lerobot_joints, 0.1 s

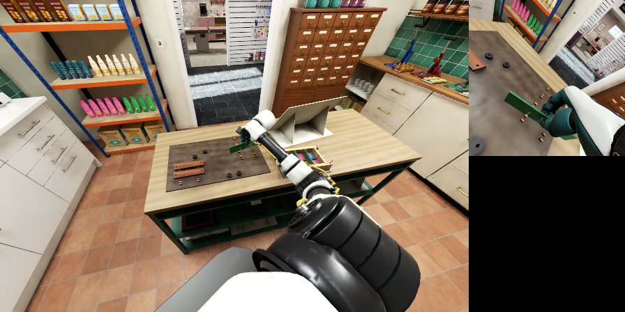R joints 13 46 93 36 -70 17, 496 -506 142, 0 -1 -100, 97 -25 0, 0, tips 15 40 124, 23 54 125, 6 54 125, -10 43 56, -22 42 51. Torso joints 429. Base. Head -40 46. Camera 56 -55 693, 53 -45 -72, -64 -77 0
{"j1.pos": 13.4, "j2.pos": 46.4, "j3.pos": 93.3, "j4.pos": 35.9, "j5.pos": -69.9, "j6.pos": 17.4, "grip.pos": 0, "thumb_x.pos": 15.2, "thumb_y.pos": 39.7, "thumb_z.pos": 124.1, "index_x.pos": 23.1, "index_y.pos": 54.0, "index_z.pos": 125.1, "middle_x.pos": 5.5, "middle_y.pos": 54.2, "middle_z.pos": 124.8, "ring_x.pos": -10.4, "ring_y.pos": 42.8, "ring_z.pos": 56.0, "little_x.pos": -22.1, "little_y.pos": 42.0, "little_z.pos": 50.9, "t1.pos": 428.8, "forward.pos": 0.0, "left.pos": 0.0, "turn_left.pos": 0.0, "pan.pos": -40.0, "tilt.pos": 45.8}

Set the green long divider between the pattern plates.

{"j1.pos": 13.2, "j2.pos": 46.4, "j3.pos": 93.7, "j4.pos": 35.8, "j5.pos": -70.1, "j6.pos": 17.6, "grip.pos": 0, "thumb_x.pos": 17.1, "thumb_y.pos": 51.8, "thumb_z.pos": 120.0, "index_x.pos": 21.8, "index_y.pos": 47.3, "index_z.pos": 122.4, "middle_x.pos": 5.4, "middle_y.pos": 49.1, "middle_z.pos": 122.2, "ring_x.pos": -10.7, "ring_y.pos": 43.1, "ring_z.pos": 56.0, "little_x.pos": -21.7, "little_y.pos": 42.0, "little_z.pos": 50.8, "t1.pos": 428.8, "forward.pos": -12.7, "left.pos": -31.5, "turn_left.pos": -4.0, "pan.pos": -40.0, "tilt.pos": 45.7}
